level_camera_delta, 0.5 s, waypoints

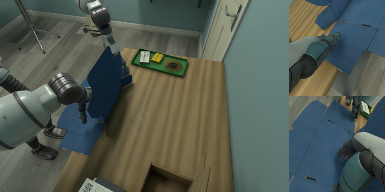R -233 683 459, -2 98 -18, 42 17 89, 106, tips 21 -5 153, 30 121 154, 6 121 155. L -194 705 837, -14 98 15, -67 -21 71, 36, tips 75 -127 92, 37 -177 119, 6 -189 126. Base. Camera 1529, 0 78 63, 100 0 0

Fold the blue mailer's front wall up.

R499526500500496500499t500501500i500500500 L388471487490523493499t498498500i501500500m500501500 B500500500
